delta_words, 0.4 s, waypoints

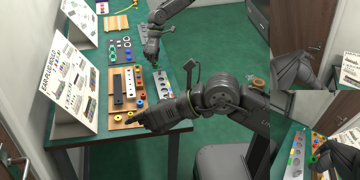R 43 704 977, 6 100 -2, -40 0 -92, 12, tips 13 22 105, 12 57 105, 5 38 53, -8 35 48, -18 35 43. L -10 471 445, -43 67 61, 81 0 58, 61, tips 13 11 103, 13 -89 104, 5 -37 63, -9 -34 56, -18 -33 50. Base. Camera 812, -5 66 75, 100 7 0

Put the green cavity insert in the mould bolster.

R right 9 down 14 near 4 tipaway 0 close 12t501516496i502484495m500500500r500500500l500500500 L right 0 close 1t500500500i500500500m500500500r500499500l501500500
